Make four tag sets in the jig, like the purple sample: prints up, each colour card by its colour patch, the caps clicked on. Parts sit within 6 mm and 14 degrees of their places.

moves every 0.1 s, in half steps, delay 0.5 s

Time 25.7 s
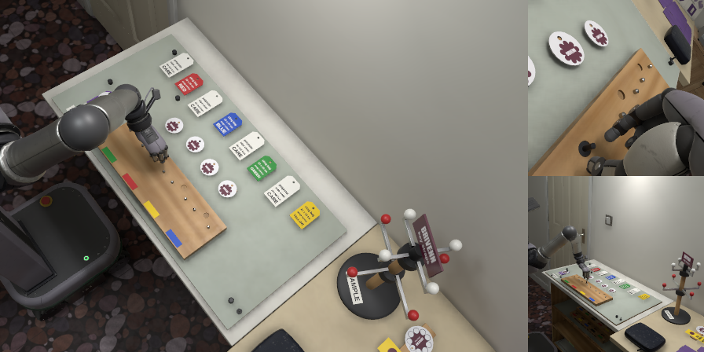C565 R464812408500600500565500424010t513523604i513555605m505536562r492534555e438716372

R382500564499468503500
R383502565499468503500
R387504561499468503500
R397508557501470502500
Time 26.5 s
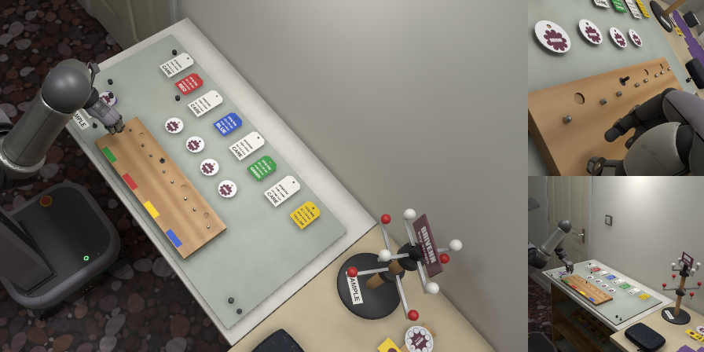C565 R430810427501600500586499449010t513523604i513555605m505536562r492534555e428711392

hold
hold
hold
hold
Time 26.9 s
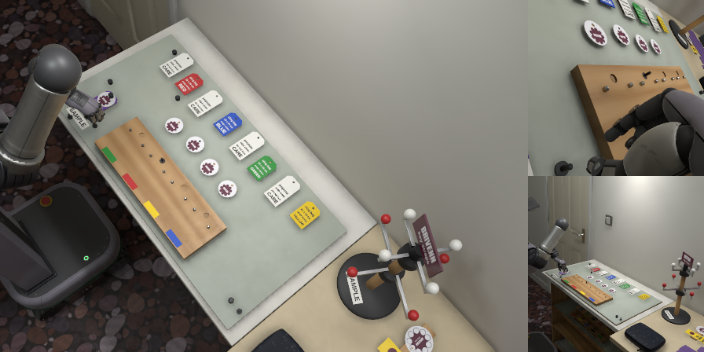C565 R416811435500600500592500462010t513523604i513555605m505536562r492534555e422713403

hold
R500500500
R502500499
hold
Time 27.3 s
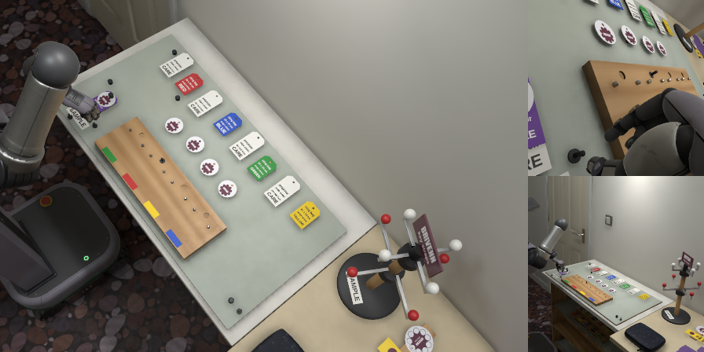C565 R414812436500600500593500464010t513523604i513555605m505536562r492534555e421713405

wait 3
R500514500
R503530501
R503544501
R501548502e492522537
R501542502
R498532501
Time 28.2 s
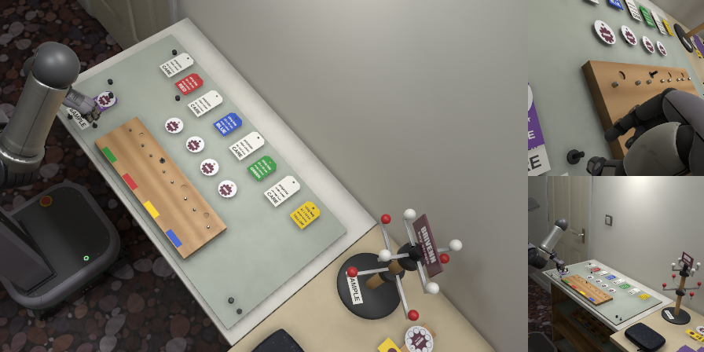C565 R414813436500600500593500464010t513523604i513555605m505536562r492534555e421713405

R498520501
hold
hold
hold
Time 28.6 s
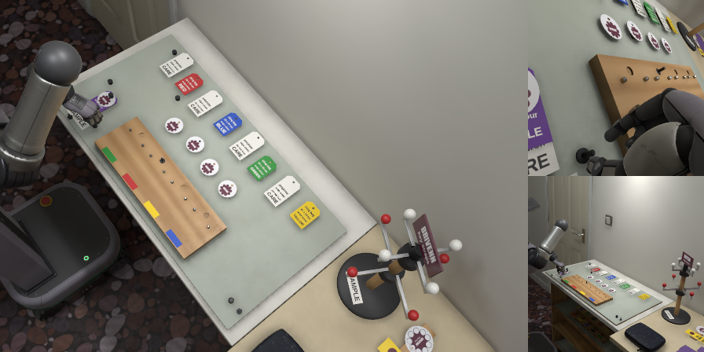C565 R414818436500600500593500464010t513523604i513555605m505536562r492534555e421716409

hold
Rt500504500i500497500
Rt500505500i500496500
Ri500496500
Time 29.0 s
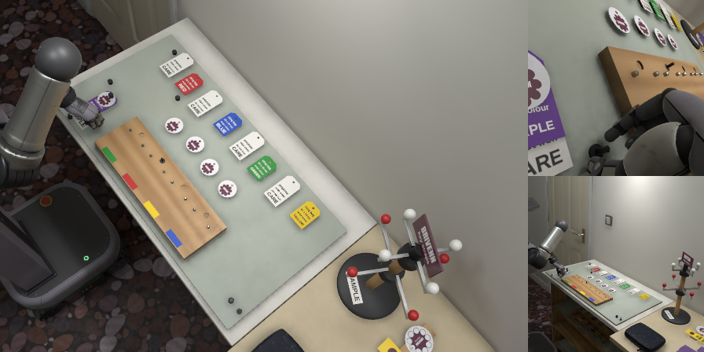C565 R414822436500600500593500464010t513523604i513555605m505536562r492534555e420718413

Rt500504500i500495500
Rt500504500i500495500
Ri501495500
Rt500504500i501495500
Rt500504500i501495500
Rt500501500i500498500
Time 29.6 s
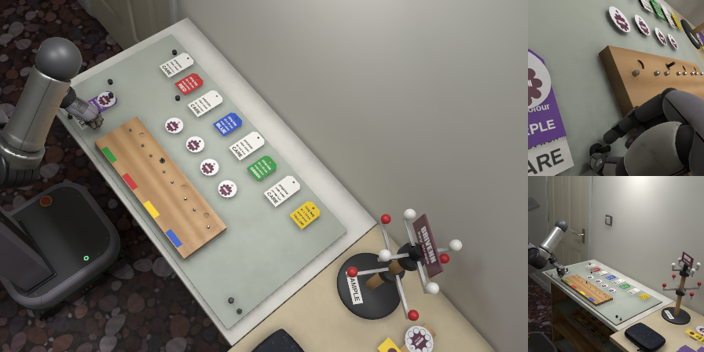C565 R414822436500600500593500464004t513527604i513552605m505536562r492534555e420718413

Ri500499499m500500499
R500498500r500500499
R500494500
R500488500t500501499
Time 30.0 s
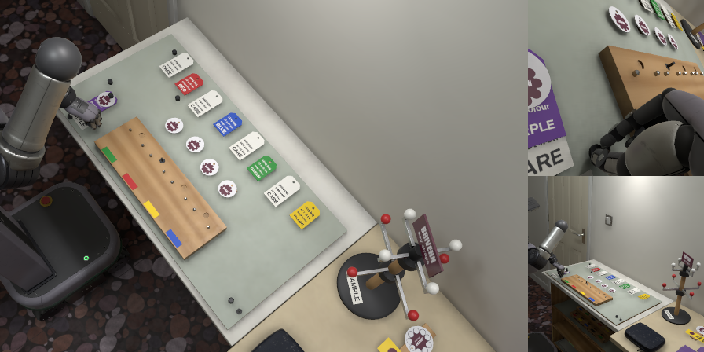C565 R414822436500600500593500464000t513531604i514547606m505536562r492534555e420718413

R500474500
R500458500500502500500
R510444497500510500500
R526438493500520500500m500500499
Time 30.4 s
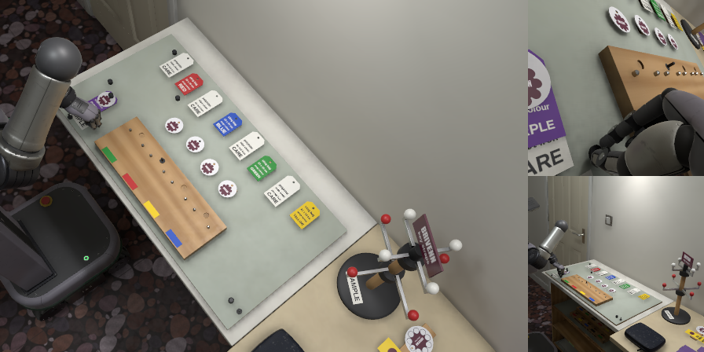C565 R414822436500600500593500464000t513530605i514547606m505537562r492534555e420718413

R556444485500530500500
R585454479500538500500
R607470473500544500500
R620484470500546500500
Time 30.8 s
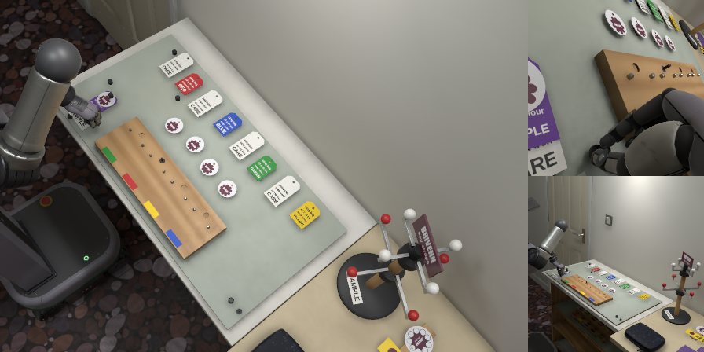C565 R415819436500600500593500464000t513531604i514547605m505537561r492534554e421716410

R621494469500546500500
R615500471499544498500
R597506475499538498500
R575510481499530498500
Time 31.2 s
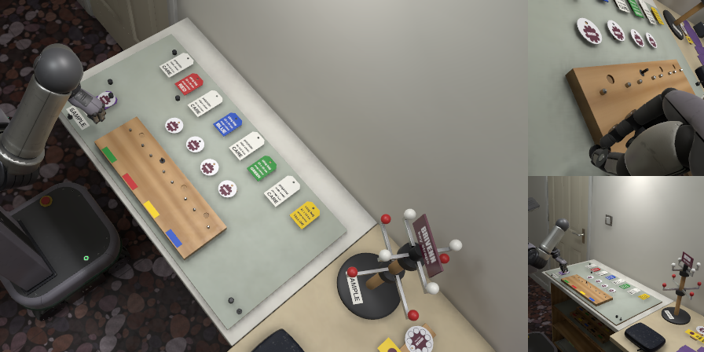C565 R421810435500600500588500452000t513530604i514547605m505537561r492534554e424712401

R547510488499520498500
hold
hold
hold
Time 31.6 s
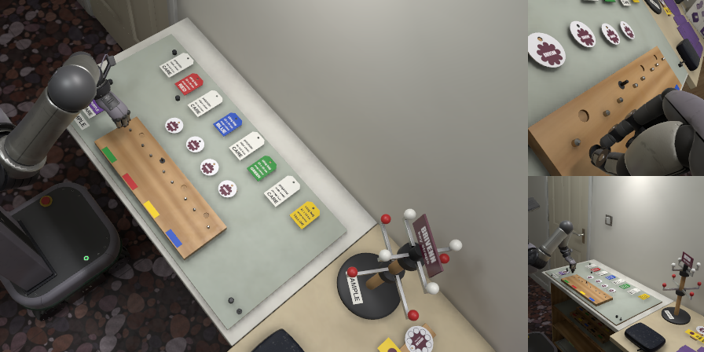C565 R440809430500600500573500432000t513531604i514547605m505537560r492534554e432714392

hold
Rt501501500
hold
hold
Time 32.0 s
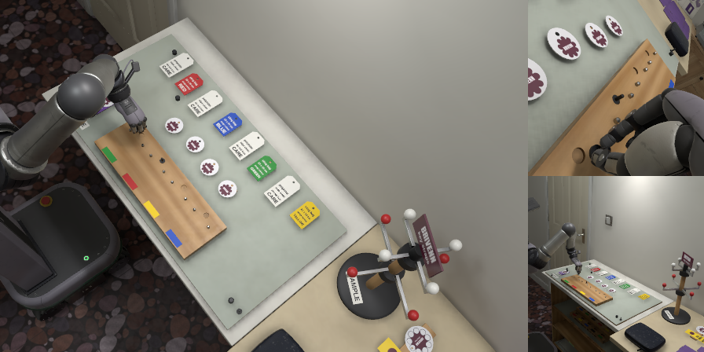C565 R450810427500600500563500423000t513531604i514547605m505537560r492534554e435717390

R497498502t500501500
hold
hold
hold
R497516499
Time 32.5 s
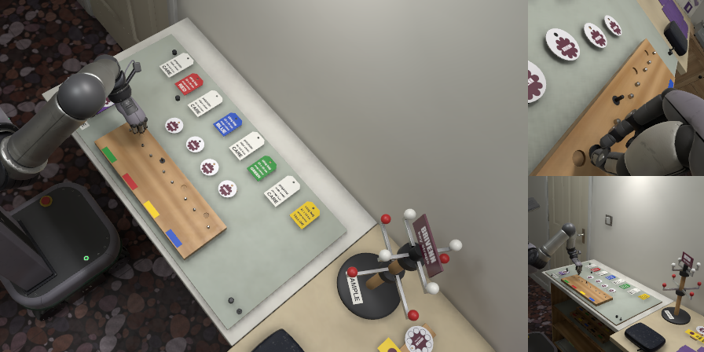C565 R450810427500600500563499422000t513530604i514547605m505537560r492534554e435717390

R497532499
R499540498
R500534500
R498524501
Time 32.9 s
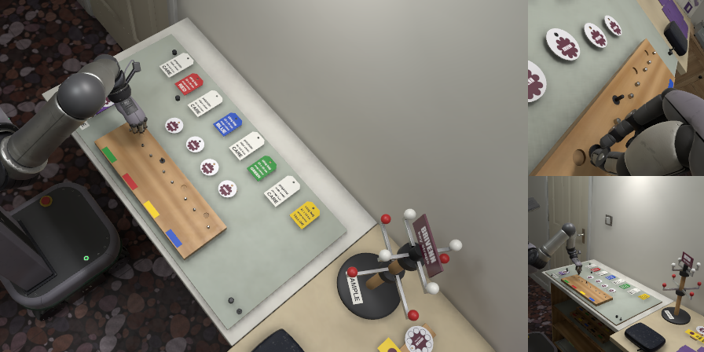C565 R450810427501600500563499422000t513530604i514547605m505537560r492534554e435717390

R498518501
hold
hold
hold
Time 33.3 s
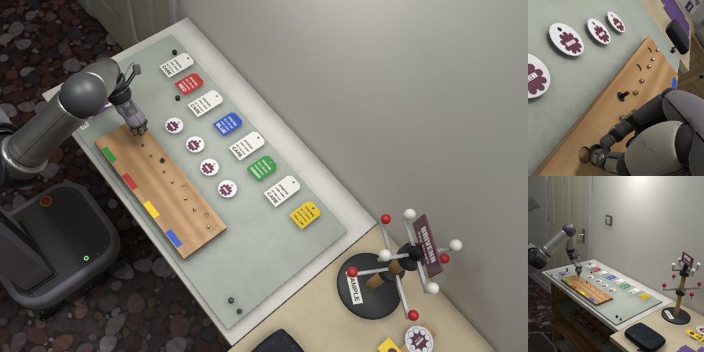C565 R450814427500600500563499422000t513530604i514547605m505537560r492534554e436718392

hold
hold
R497498499t499494501i499506501m500500501
Rt499481501i498520501r500500501
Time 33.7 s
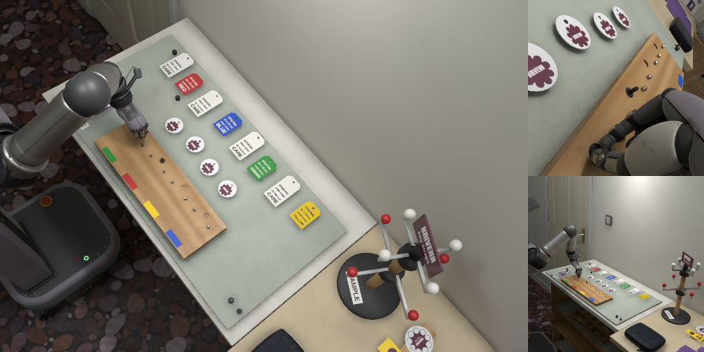C565 R450817427500600500563499422000t513531604i514547605m505537560r492534554e437720394

Rt500472500i499529500m500500502
R498496501t500476499i500525499
hold
R498490501i500505499
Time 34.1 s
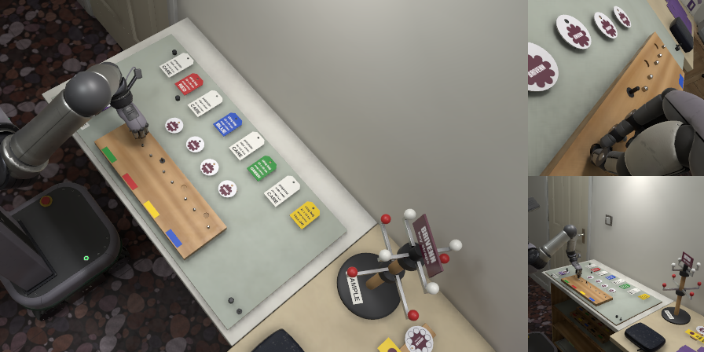C565 R450818427501600500563499422000t513531604i514547605m505537560r492534554e437720394

R498484501
R498476501
R502470503
R522466517502500499500
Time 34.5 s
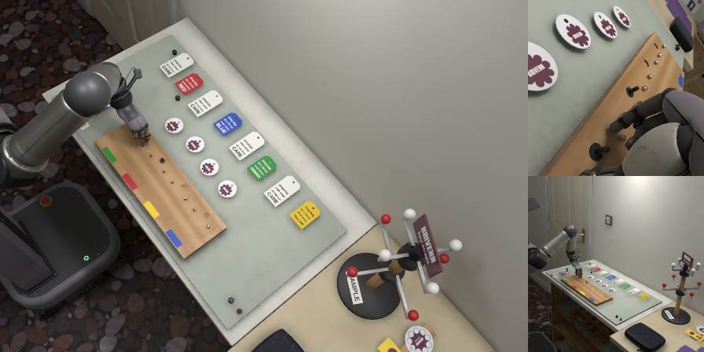C565 R450818427501600500563499422034t513508605i512572606m505537562r492534555e437720394

R548466537
R577472559502500496500
R595482573503500493500
R609490584502500492500
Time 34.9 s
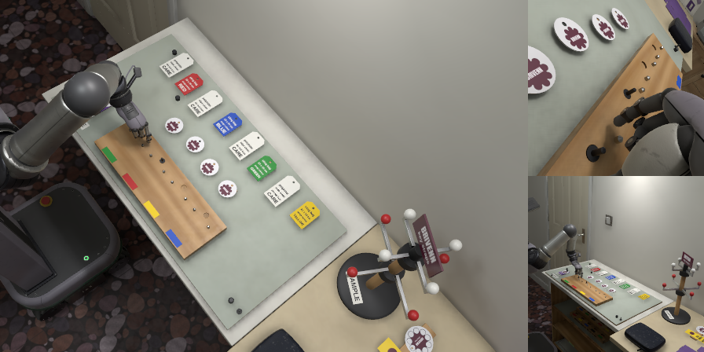C565 R450816427501600500563499422042t512502604i512577605m505537562r492534555e437719393

R614496585504500491500
R615498587
R615500587505500492500
R611504585505498492500
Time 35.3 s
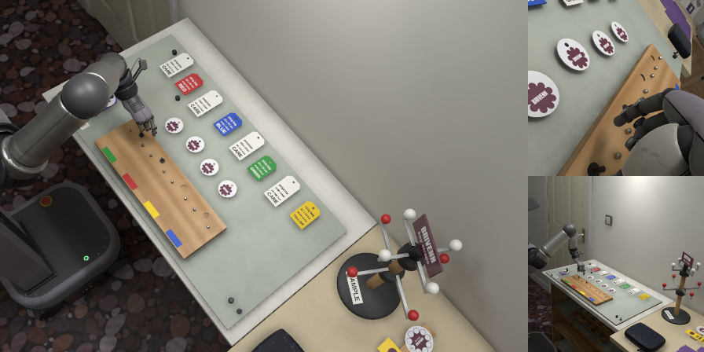C565 R456811431501600501563500422042t512502604i512577605m505537562r492534555e437719392

R604510580504498491500
R585522563
R560528546503500493500
R534526526
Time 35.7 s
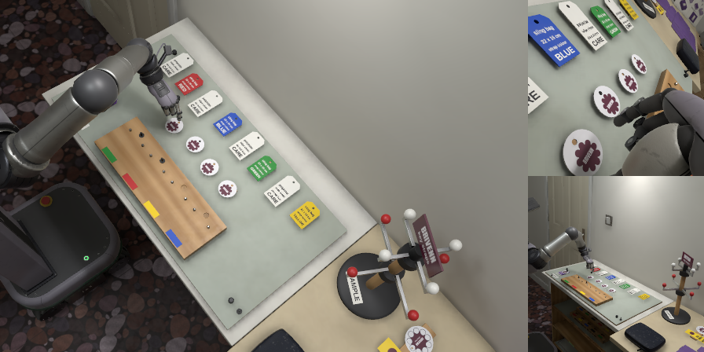C565 R474810445505600502563499422042t512502604i512577605m505537562r492534555e439727400

hold
hold
hold
hold
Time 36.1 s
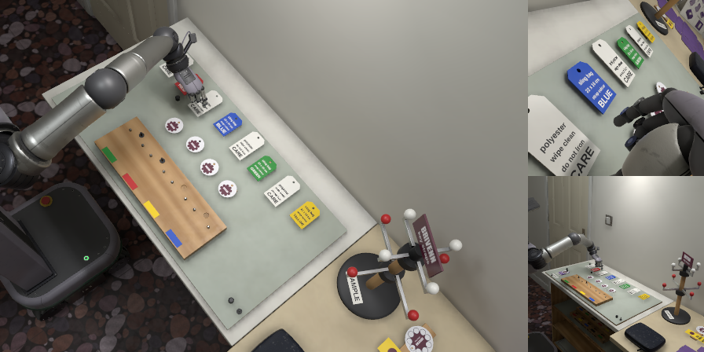C565 R491811457508600503563498422042t512502604i512577605m505537562r492534555e441740411

hold
R500514500
R502528499
R502542499
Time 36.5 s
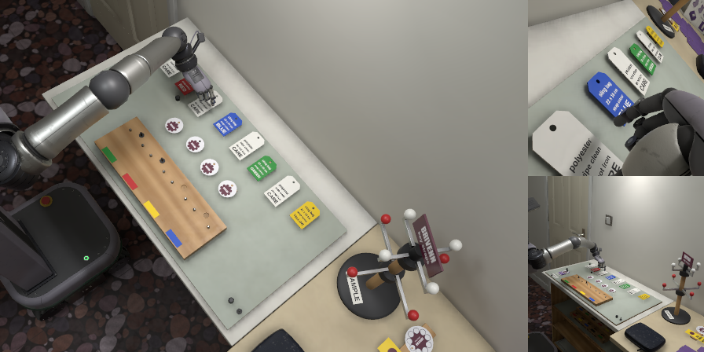C565 R495815460509599504563498422042t512502604i512577605m505537562r492534555e441746414

R502544499
R499540498
R497530499
R497518499
hold
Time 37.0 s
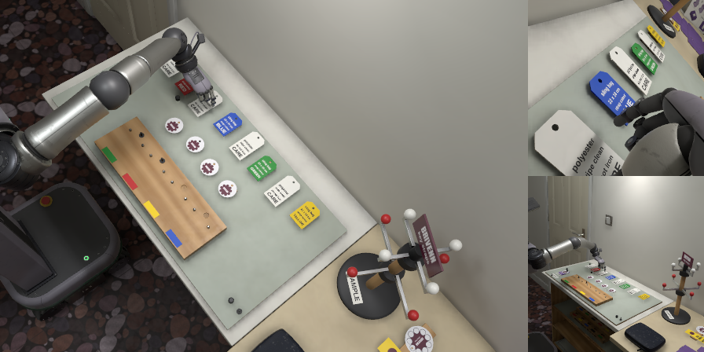C565 R495816460510599504563498422042t512502604i512577605m505537562r492534555e441748415

hold
hold
hold
hold
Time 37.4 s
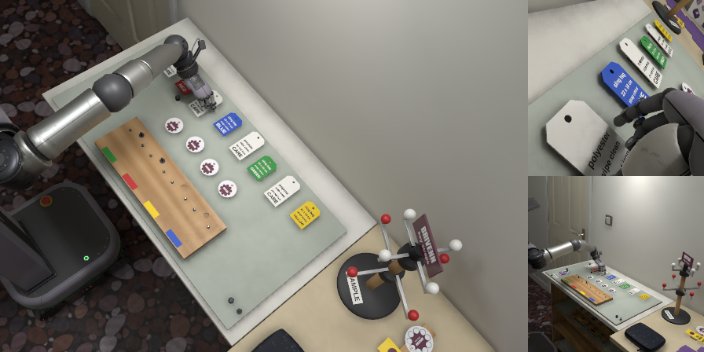C565 R496823460510599504563497422042t512502604i512577605m505537562r492534555e441752416

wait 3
Rt500507500i500494500
hold
hold
Rt500501500
Rt500501500i500498500m500500499r500500499
Rm500500498
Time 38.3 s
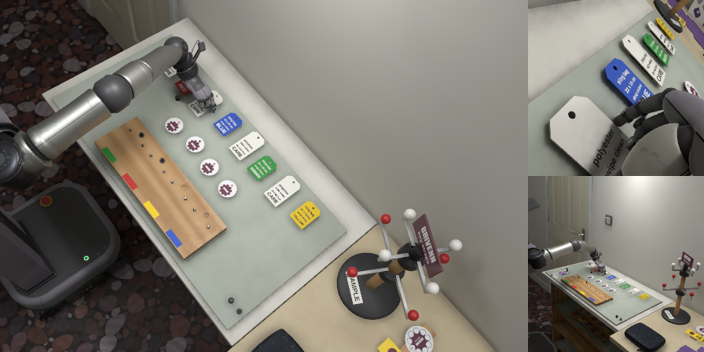C565 R496824460510599505563498422042t512502604i512577605m505537562r492534555e441752416

R497494499t500502500i500497500r500500498
R497490499t500503500
R497480499m500500499
R497470499
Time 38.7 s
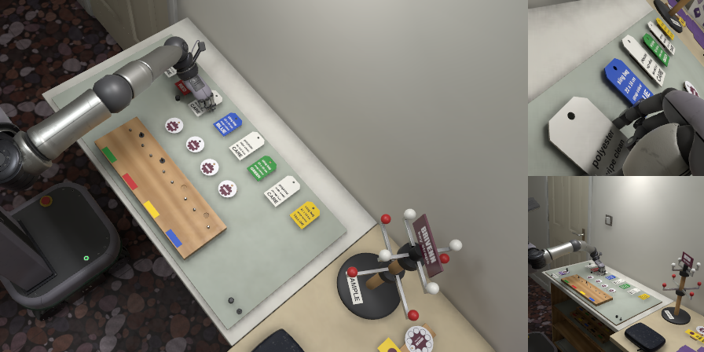C565 R496824460510599505563498422035t512507604i512572605m505537562r492534555e441752416

R492456495e495464491
R483444487
R463440473
R435446453
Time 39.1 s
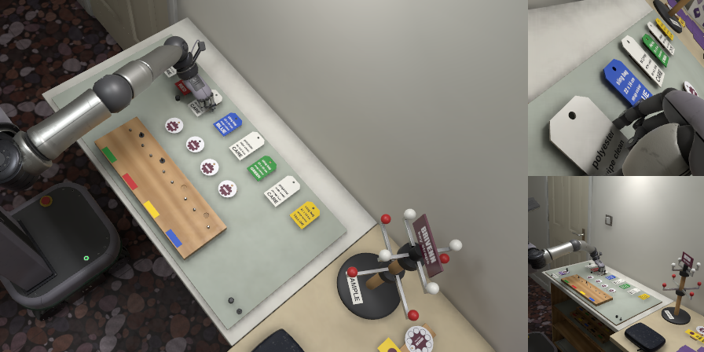C565 R496824460510599505563497422034t512507604i512571605m505537561r492534553e441752416

R410460435
R394476424
R385488417
R384494416
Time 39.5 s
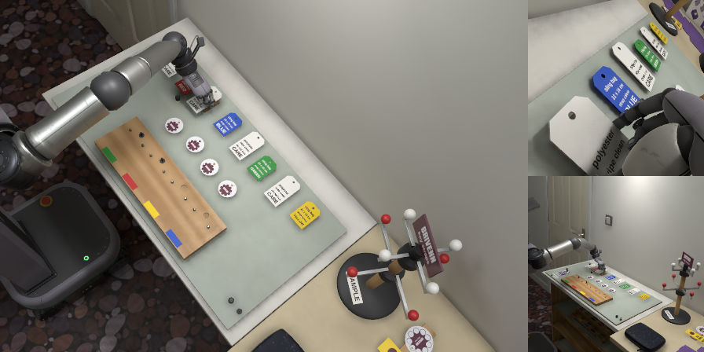C565 R495817459510599505563498422034t512507604i512571605m505537560r492534553e441747415

R383498414e475432447
R384498416
R383500414
R382500417
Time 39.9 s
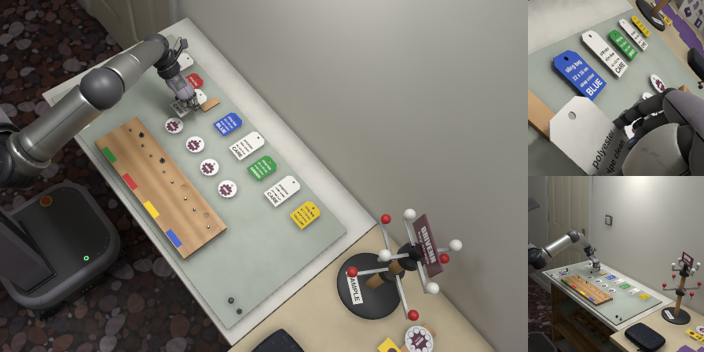C565 R482811450510599505563498422034t512507604i512571605m505537560r492534553e440733406

R385500417
R390500421
R404504429
R422506444
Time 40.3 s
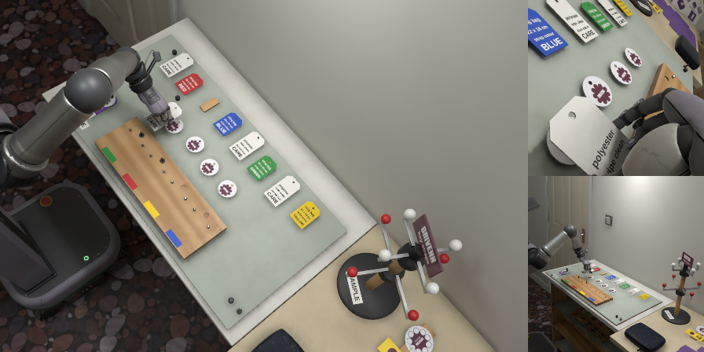C565 R464811437510599505563498422034t512507604i512571605m505537560r492534553e437721397

R446506460
R469504479
R485502490
hold
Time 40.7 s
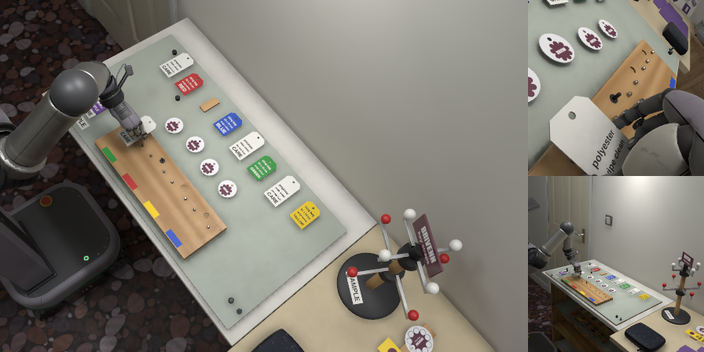C565 R446811424510599505563498422034t512507604i512571605m505537560r492534553e432714391

hold
hold
hold
hold
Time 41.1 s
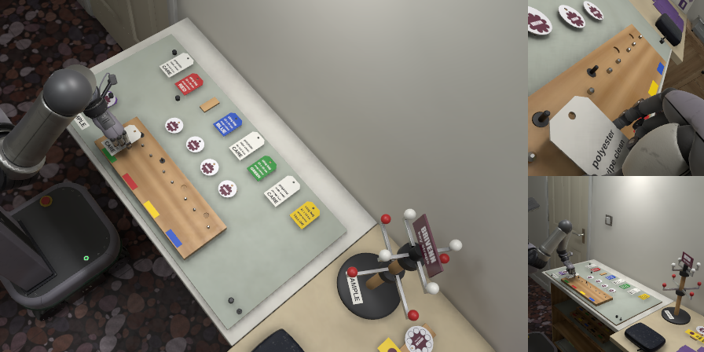C565 R438812418510599505563498422034t512507604i512571605m505537560r492534553e430712389

R499500503
hold
R499502503
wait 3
R508504509499500503500
R516510519498500504500
R522518522499500505500
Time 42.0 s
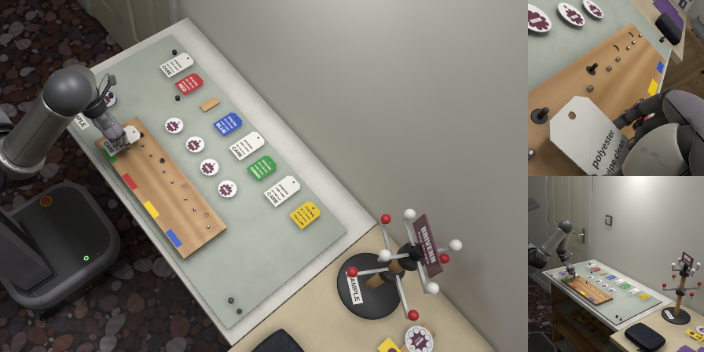C565 R438812418510599505563498422034t512507604i512571605m505537560r492534553e430712389

R520522518499500505500
R514520508
R509518499
R503514498
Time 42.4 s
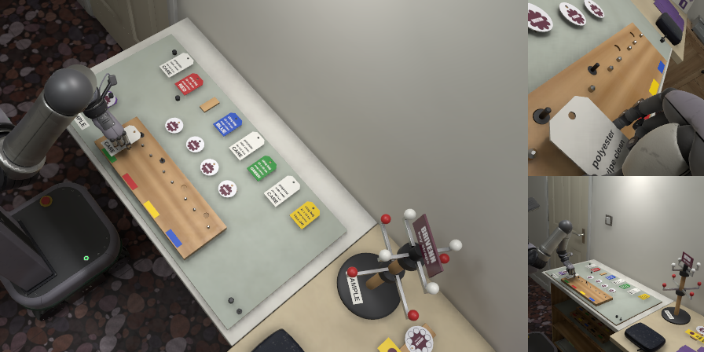C565 R438813418509599505563498422034t512507604i512571605m505537560r492534553e430712390

R502512499
R498510501
R498510501
hold
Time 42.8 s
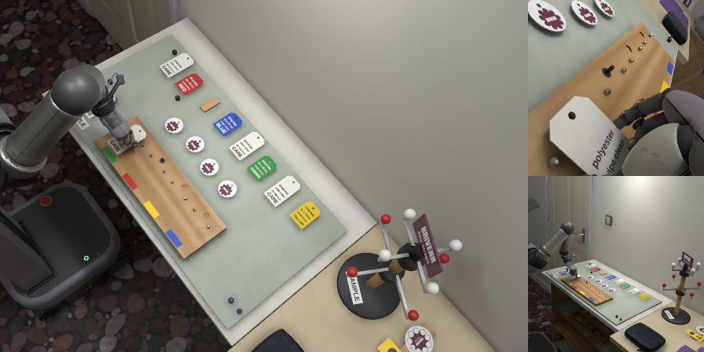C565 R441816421506600504563499422034t512507604i512571605m505537560r492534553e433715392

hold
hold
hold
Rt500501500i500499500
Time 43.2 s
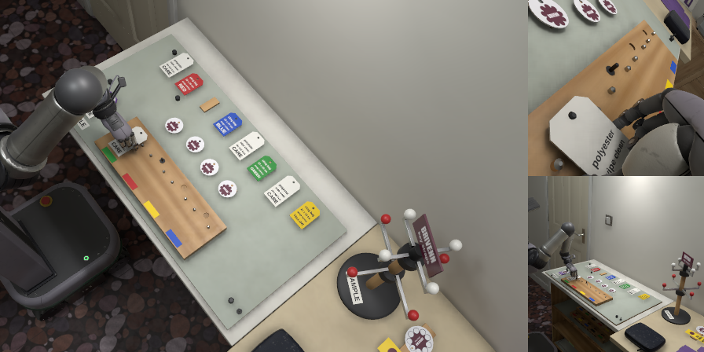C565 R442818420506600504563499422034t512507604i512571605m505537560r492534553e434716393

R498496501t500501500i500499500
Rt500498500i500502500
R498494501t500497500i500503500
R497490499t500495500i500504500
R497484499i500504500m500500501
R497474499r500500501
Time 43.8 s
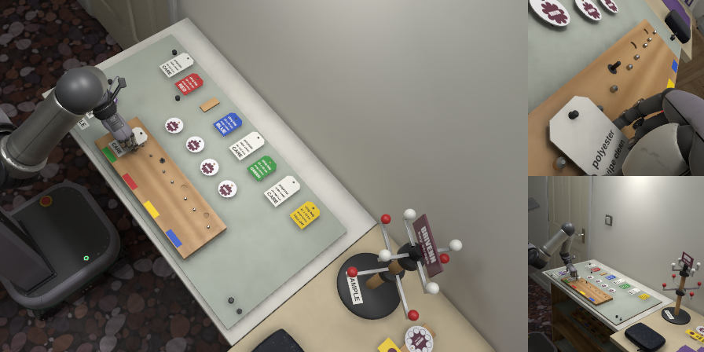C565 R442819420506600504563499422034t512507604i512571605m505537560r492534553e434717393

R495464503m500500502r500500502
R477460512498500501500
R452460524
R420470538498500504500
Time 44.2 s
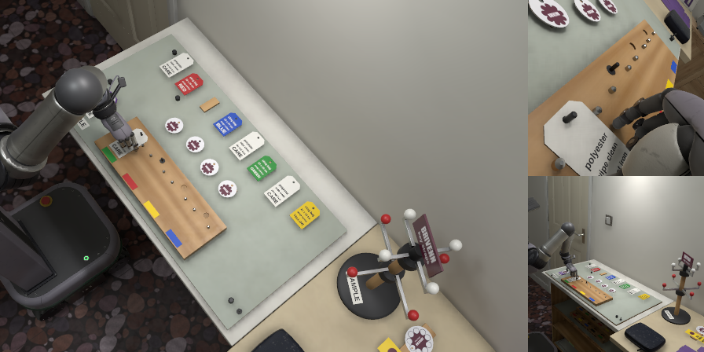C565 R442818420506600504563499422039t512504604i512575605m505537560r492534553e434716393

R397480550498500504500
R382490557496500505500
R374496559
R373498560496500505500
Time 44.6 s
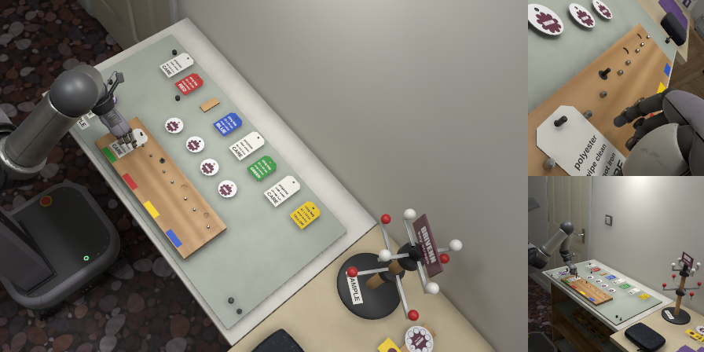C565 R440813421506600504563499422042t512502604i512577605m505537562r492534555e432714390

R373500560499500505500e443514581
R378504557499500505500e443518576
R386508552499500505500e444520571
R406514542
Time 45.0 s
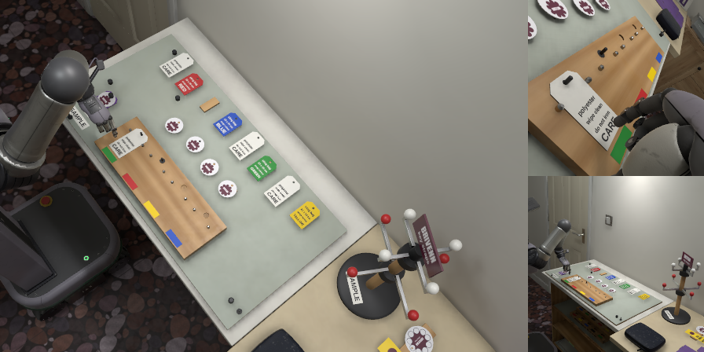C565 R425810429504600502563499422042t512502604i512577605m505537562r492534555e427713397

R431518532498500504500
R458516520
R480508510
hold
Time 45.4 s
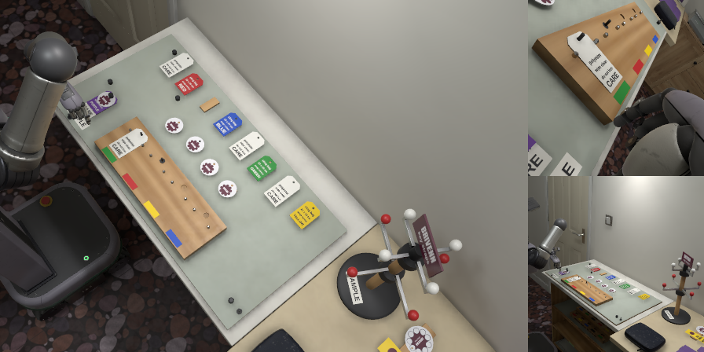C565 R406810438502600501563499422042t512502604i512577605m505537562r492534555e419715410

hold
hold
R503516498t500505500i500495500e513514506
R506532499t500513500i500487500e524530513
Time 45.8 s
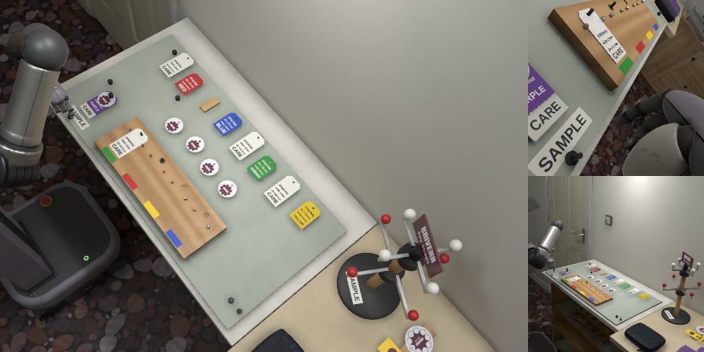C565 R395812443501600500563499422042t512502604i512577605m505537562r492534555e412718419

R508544498e523536519
R506548499t500511500i500488500
R502542499t500509500i500489500
R500532500t500507500i500495500e510526517
R498520501t500508500i500495500e511520510
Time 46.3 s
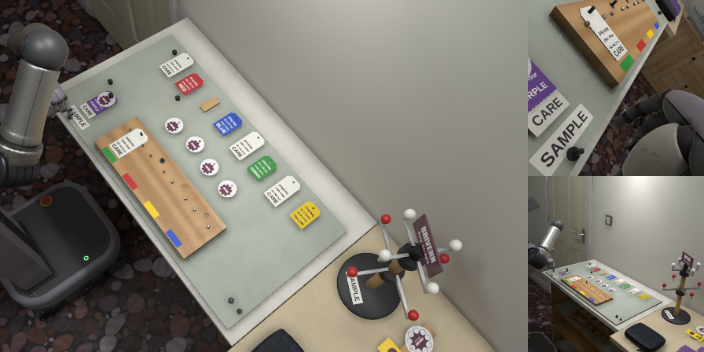C565 R395813443501600500563499422041t512502604i512576605m505537562r492534555e412719419

R500510500t501500500i501497500
Rt501499500i501496500m500500499r500500499
Rt501500500i500499500m500500501r500500501
Rt500503500i500499500m500500499r500500499
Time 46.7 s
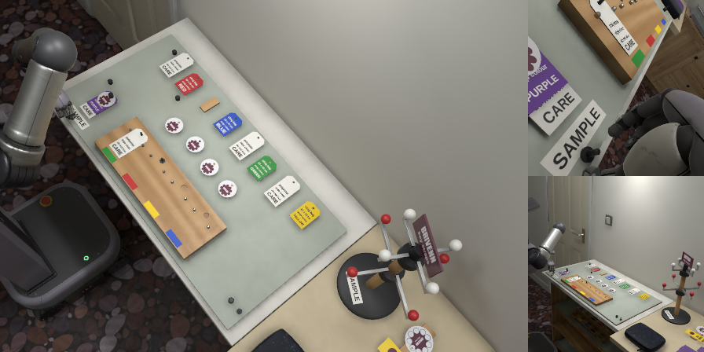C565 R396820443501600500563499422020t512516604i512561605m505537562r492534555e415725423

Rt500503500m500500501r500500501
Rt500501500i500498500r500500499
Rt500503500i500497500r500500501
Rt500505500i500495500
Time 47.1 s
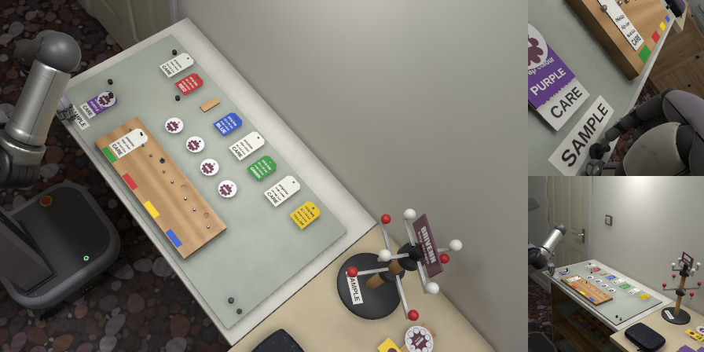C565 R396822443501600500563499422014t513520604i513555605m505537562r492534555e416727424

Ri500495500
Rt499504500i500495500
Rt500504500i501495500
Rt500504500i501494500
Rt500504500i501494500
